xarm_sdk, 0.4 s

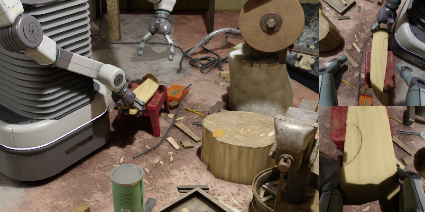R 307 234 157, -7 49 -87, 92 36 13, 32, tips 0 -24 141, 12 29 144, -12 20 143. L 293 409 348, 10 -43 -90, -92 -38 8, 112, tips 0 65 145, 12 -64 147, -12 -64 147. Camera 1337 -869 975, -56 69 -47, 79 62 -2
right.set_servo_cartesian([306.8, 234.3, 156.7, 171.2, -28.4, 115.6])
right.set_gripper_position(214)
right.move_thumb(0.0, -24.3, 141.3)
right.move_index(11.5, 28.5, 143.8)
right.move_middle(-11.5, 20.4, 142.8)
left.set_servo_cartesian([293.4, 409.2, 347.9, 174.9, -25.4, -65.2])
left.set_gripper_position(755)
left.move_thumb(0.0, 65.0, 145.2)
left.move_index(11.5, -64.4, 146.6)
left.move_middle(-11.5, -64.0, 146.8)

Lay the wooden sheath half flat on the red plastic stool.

right.set_servo_cartesian([297.2, 240.7, 137.9, 171.3, -28.9, 115.4])
right.set_gripper_position(112)
right.move_thumb(0.0, -8.7, 138.0)
right.move_index(11.5, 3.0, 136.2)
right.move_middle(-11.5, 7.0, 140.3)
left.set_servo_cartesian([311.5, 418.8, 386.7, 174.8, -25.4, -65.2])
left.set_gripper_position(753)
left.move_thumb(0.0, 64.9, 145.3)
left.move_index(11.5, -64.4, 146.7)
left.move_middle(-11.5, -63.9, 146.1)
